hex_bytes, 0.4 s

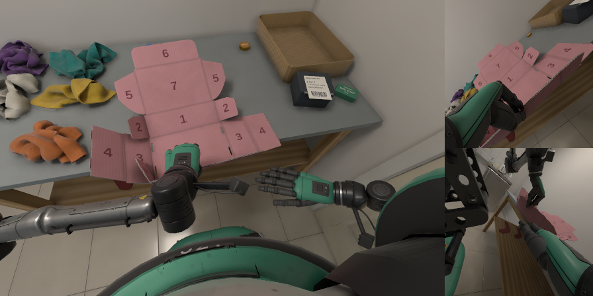R 194 539 144, -39 91 11, -88 -40 24, 30, tips 55 104 74, 27 144 97, 4 153 102, -18 145 97, -40 123 85. L -63 444 196, -2 99 15, 11 15 -98, 0, tips 16 -37 124, 20 -50 126, 5 -48 122, -11 -45 120, -28 -49 109. Base. Camera 1285, 2 86 50, 100 -2 0

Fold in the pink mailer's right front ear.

7A38BD825801865717AFB8008008008008008008008008008008008008008008007378297FE7F58258FFFFF800800800800800800800800800800800800800800800800800800
